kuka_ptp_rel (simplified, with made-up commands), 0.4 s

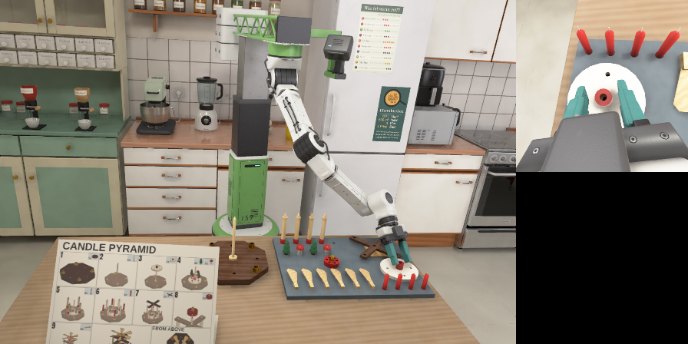R joints 5 61 -124 68 13 -54 113, 930 269 65, 71 4 -71, 5 -100 0, 45. Torso joints 597. Base. Camera 1909 -623 834, -88 30 -36, 30 95 6

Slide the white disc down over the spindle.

PTP_REL {A1 -0.62, A2 -1.20, A3 0.36, A4 -2.09, A5 -0.69, A6 1.00, A7 0.04}
SET_torso({t1 -1.1})
